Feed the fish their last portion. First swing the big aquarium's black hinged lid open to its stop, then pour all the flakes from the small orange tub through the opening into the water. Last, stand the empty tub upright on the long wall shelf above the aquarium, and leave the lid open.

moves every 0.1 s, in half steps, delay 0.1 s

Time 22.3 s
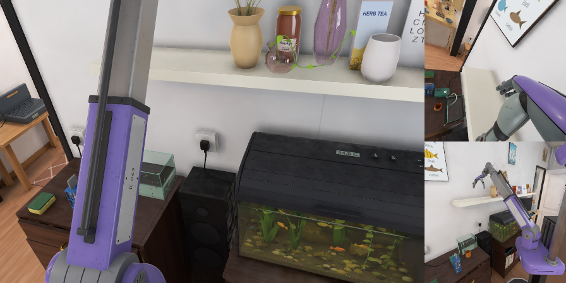C536 R443563479500600500454500589093t515490622i521603619m504605623r487605619l472601598e456531440

hold
R508506488499506504500
R521518473496514513500
R540534447494526524500
R553548424491536533500
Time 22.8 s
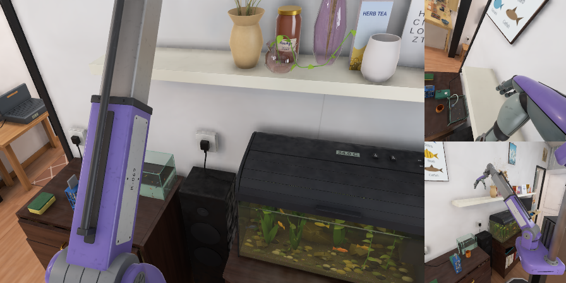C536 R447567474491600498463499593093t515490622i521603619m504605623r487605619l472602598e460536434

R561554409491542538500
R564556404490544540500
R567556406488546538500
R567556409488548536500
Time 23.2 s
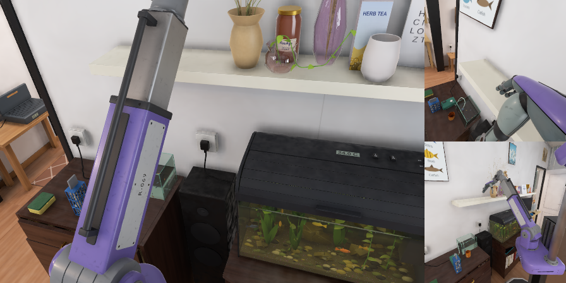C536 R457576458467594498489498599093t515490622i521603619m504605623r487605619l472602598e471548419

R571558413488552536500
R574558419488552533500
R579560423489552531500
R583562427488552530500
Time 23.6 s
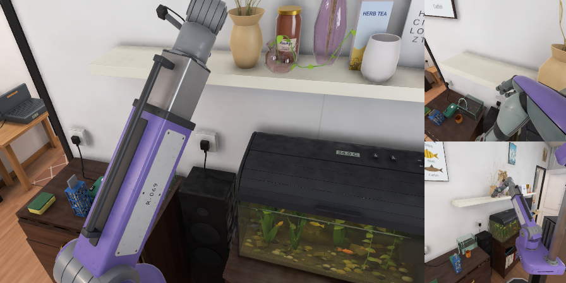C536 R471588441445583508525507597093t515490622i521603619m504605623r487605619l472602598e482563398

R586564433487552531500
R588566437485550533500
R593570440485550533500
R596572440485550533500
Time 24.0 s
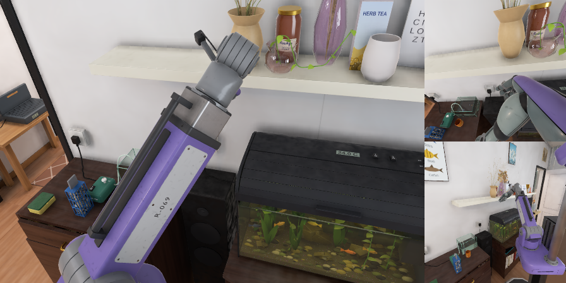C536 R488601428432570525554524581093t515490622i521603619m504605623r487605619l472602598e493577382

R598574441484550534500
R596576442484548534500
R596578442484548534500
R593580440485548536500
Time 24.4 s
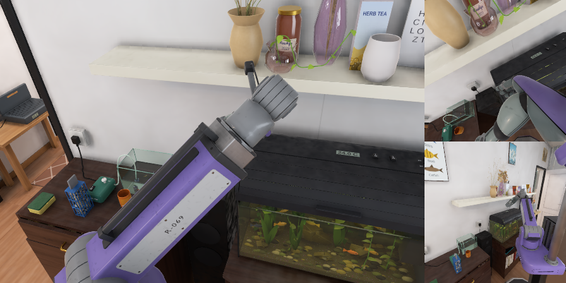C536 R510617415428553545569550552093t515490622i521603619m504605623r487605619l472602598e508593367

R590580440487550534500
R586582438487550534500
R583582438487550534500
R580582439490550534500
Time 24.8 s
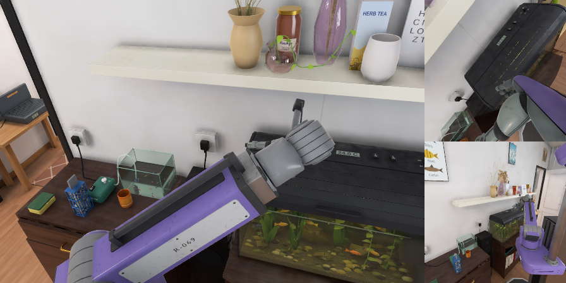C536 R528633403435539566567571524093t515490622i521603619m504605623r487605619l472602598e519607356

R576584443491552533500
R572586444491554533500
R568584452494554533500
R568586454497554533500
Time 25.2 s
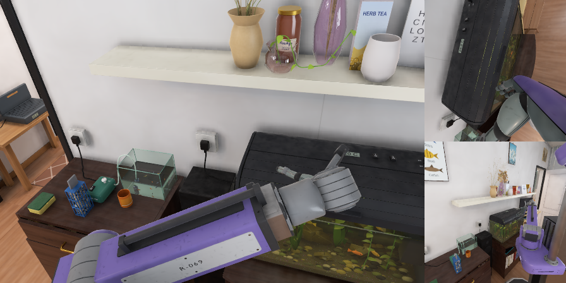C536 R544650392455528585551586498093t515490622i521603619m504605623r487605619l472602598e526621346

R566584466497552530500
R566582477498552528500
R563576491501548525500
R554562504502540521500
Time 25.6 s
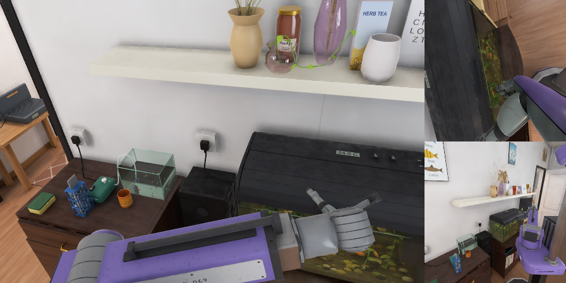C536 R559666387482521596528595485093t515490622i521603619m504605623r487605619l472602598e532634341

R544546512502532516500
R531532513502522510500
R519518512500514506500
R510510510500508503500
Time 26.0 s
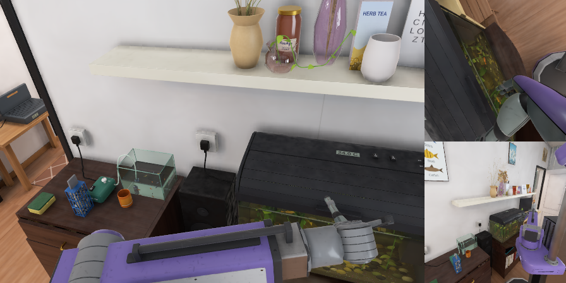C536 R567674389497518598517597483093t515490622i521603619m504605623r487605619l472602598e535640343

hold
R500500503500502500500
hold
hold
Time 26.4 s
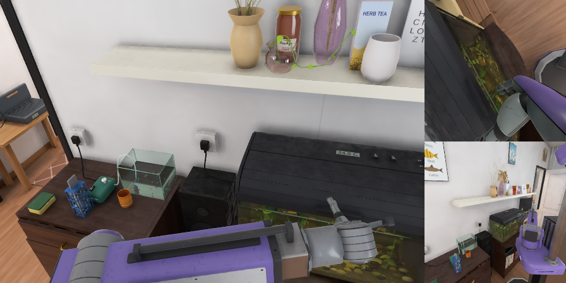C536 R568674389499518598516597483093t515490622i521603619m504605623r487605619l472602598e535641343

hold
hold
R497498503
hold
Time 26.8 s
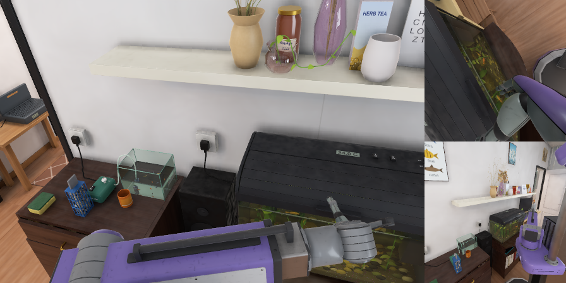C536 R568674390499518598516597483093t515490622i521603619m504605623r487605619l472602598e535641343

R496498502
hold
hold
R500500506
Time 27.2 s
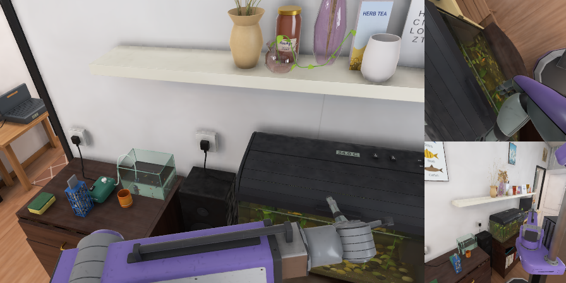C536 R567674390499518598516597483093t515490622i521603619m504605623r487605619l472602598e535641343

R508502524506496500500
R515504542508494500500
R520502552511492500500
R518498548514492500500
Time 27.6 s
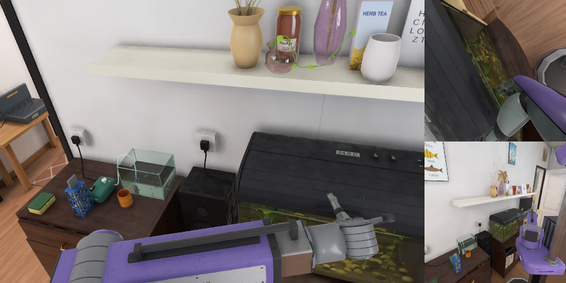C536 R570675397495513599517598488093t515490622i521603619m504605623r487605619l472602598e539643347

R513486529518490504500
R510474510520490508500
R506464494517490508500
R502458486514492508500
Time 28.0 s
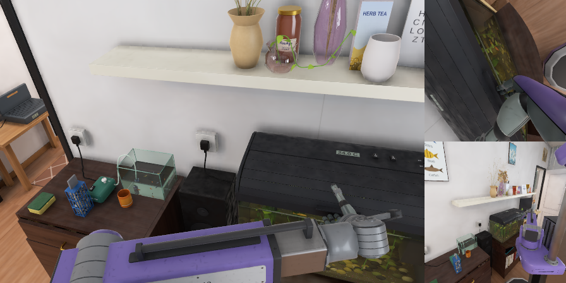C536 R572670400488500599513599502093t515490622i521605619m504605623r487605619l472602598e546644347

R501446484513492510500
R501432484514492511500
R504416490516490512500i501497501
R507404498519490512500
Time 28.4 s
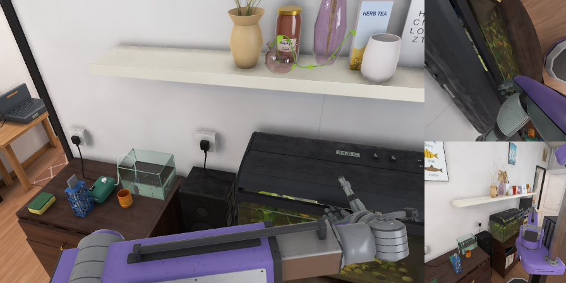C536 R573657396483489598505599512093t515490622i521606618m504605623r487605619l472602598e551637342

R512398508522490515500i501496502
R516396518526490516500i501495502
R522402532532492516500
R525410543536494517500i501494502
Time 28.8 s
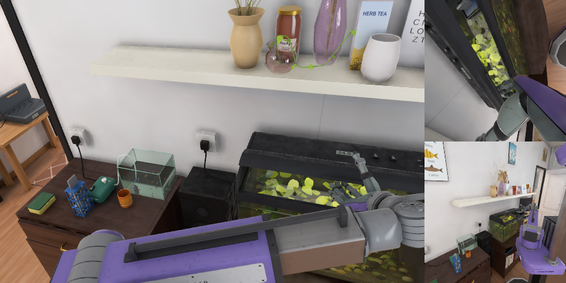C536 R576636399479472594492596527093t515490622i521604619m504605623r487605619l472602598e560627343

R530418559539498520500
R533428570539502523500
R532446577537510525500
R529462580536514523500
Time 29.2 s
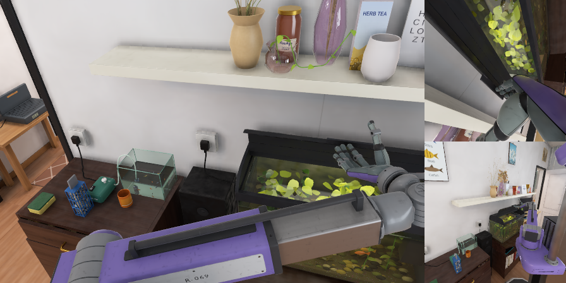C536 R582621410484449584480585548093t515490622i521601620m504605623r487605619l472602598e567626349

R522478576530518520500i501500500
R519488570525522518500i500501500
R511498561517524514500i500502499
R508504552514522511500i500502499
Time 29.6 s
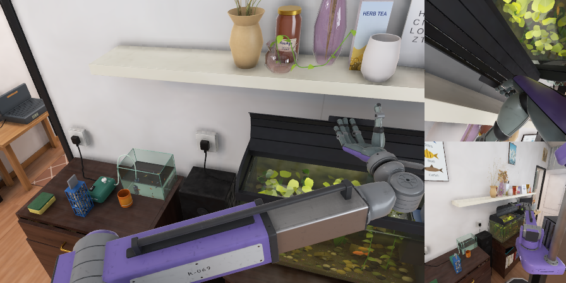C536 R588616424503432573476571567093t515490622i522601620m504605623r487605619l472602598e566632362

R505506541510520510500i500502499
R502506532509516508500i500502499
R498504520504510504500
hold
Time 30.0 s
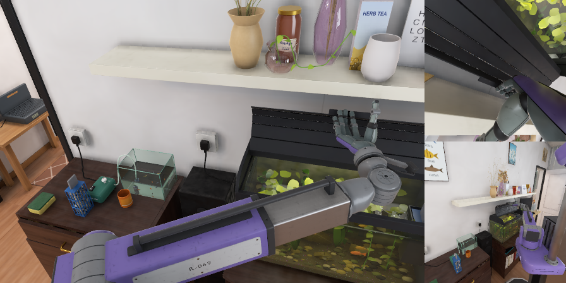C536 R590617431516427567481564574093t515490622i521600620m504605623r487605619l472602598e560636370

Ri501505499
R499500504i501506498
Ri501507498
R493502504i502508497
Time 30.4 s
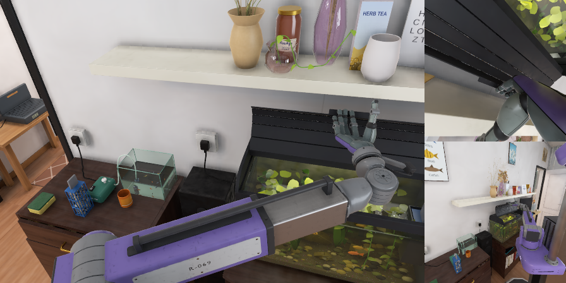C536 R590617432516427567481564574093t515490622i520599620m504605623r487605619l472602598e559637371

R472506495492494503500i502508497
R443510487485486507500i502509496
R408516481475476512500i501508497
R379520482469470515500i499500500
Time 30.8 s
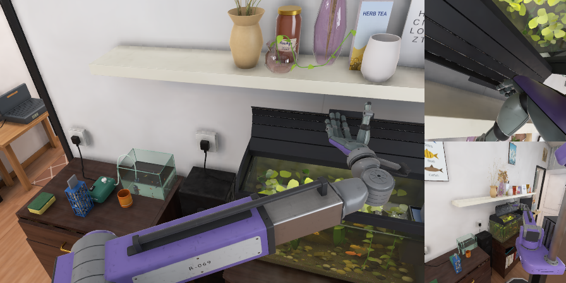C536 R583619430515433572474568569093t515490622i522607617m504605623r487605619l472602598e556635369

R365522491465468516500i499496502
R363524502462466517500
R366526513462466517500
R369530522464468515500
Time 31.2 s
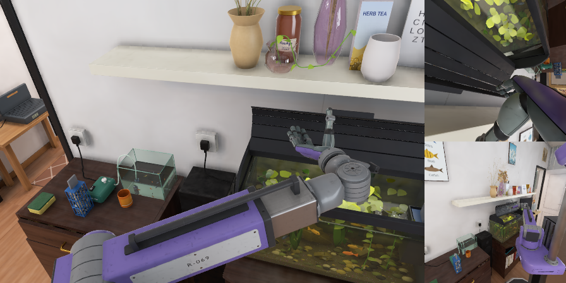C536 R553625430502456590451578539093t515490622i521604619m504605623r487605619l472602598e538628366

R371534529462470514500
R372538533462470511500
R375540541462472511500
R378546547462474511500
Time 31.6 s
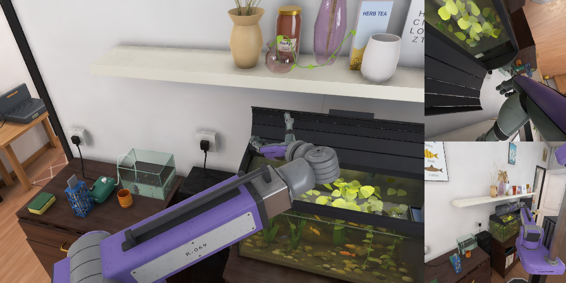C536 R527633436487479597439579509093t515490622i521604619m504605623r487605619l472602598e525625375

R381548553463476509500
R384552555463476507500
R385556557465478502500
R390558558466480501500t500502500i500498501m500498500r500498500l500499501
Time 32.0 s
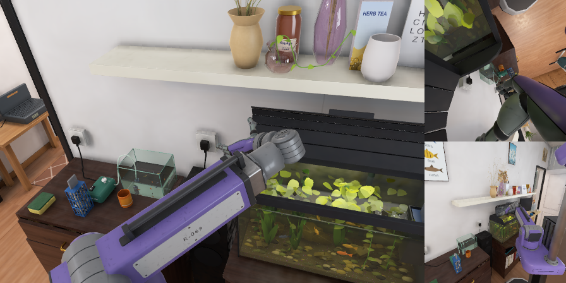C536 R503645447473502596436574480093t515490622i521604619m504605623r487605619l472602598e512626390

R393560558469482498500t500506500i500495502m500494500r500495500l500496502
R391562559470484494500t500509500i500492502m500491500r500491500l500494503
R393566558471484489500t500511500i500490503m500490500r500490500l500493504
R391568557474486487500t500504500i500499500m500499500r500495500l500496502
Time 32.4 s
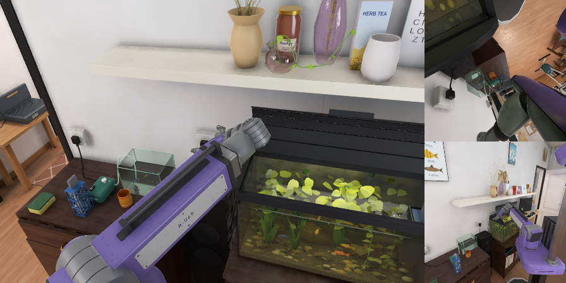C536 R481658459463522590442570459082t515499622i521596621m504596623r488596620l472596601e497630407

R394570554477486484500t501519500i499490502m500492500r500496500l500496502
R395574549478488479500t500501500i500497501m500497500r500499500l500502499
R398578546482486472500t499500500i500499500m500499500r500497500l501500500
R398582544485486466500t500509499i500495501m500496500l500498501
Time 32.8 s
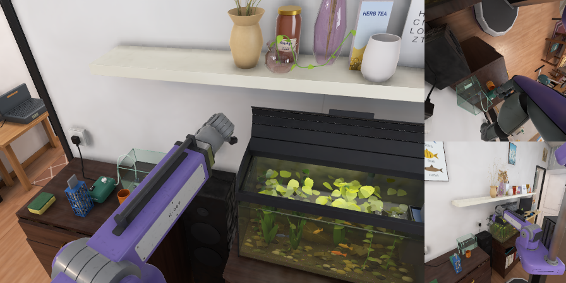C536 R459674470460540582457571444071t515506622i521591622m504592623r488593620l472594602e477635422

R399582539491484461500t500498500i500499500m500499500l500497501
R398584535493480455500i499500500
R402578525496476449500i500503500
R406572518497472445500
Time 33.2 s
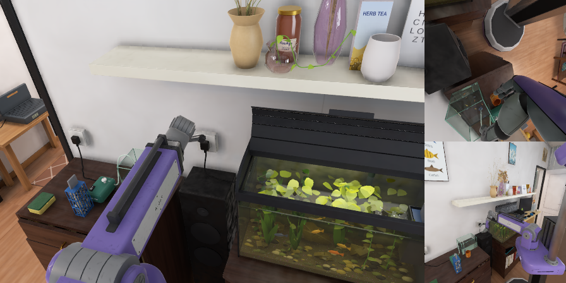C536 R439691477464556575487577437071t515505622i521590623m504591623r488592620l472592603e452642431

R411558509499470443500
R418544502499470443500
R425534495499470443500
R430528492500468445500
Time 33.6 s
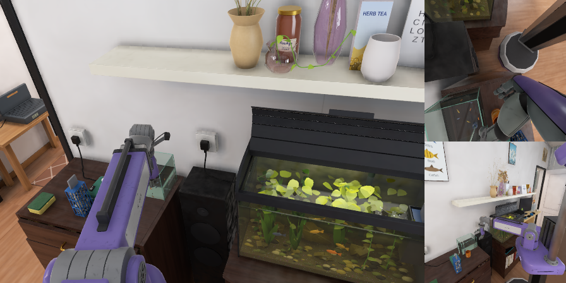C536 R424701478472567568526574438072t515504622i521591622m504591623r488592620l472592603e432647434

R435526490501468446500
R438526490503468448500
R440528490504468449500
R445532489504466449500
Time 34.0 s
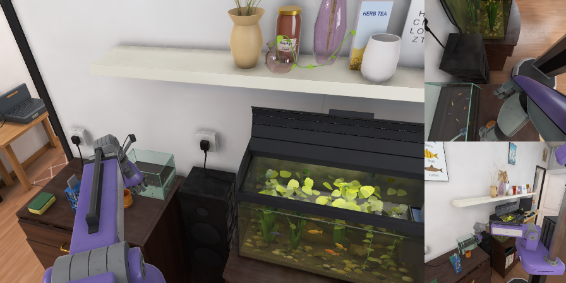C536 R410708475486575564569554452072t515504622i521591622m504591623r488592620l472592603e403655430

R445536489506462450500
R447538489504462452500
R449540487506462453500
R450540489506462456500
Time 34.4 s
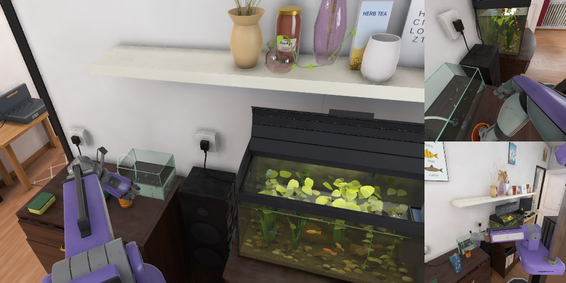C536 R400715473495576564591530473072t515504622i521591622m504591623r488592620l472592603e389664425

R457536490505466463500
R467528491503474470500
R477520492502482477500
R484512496501486484500
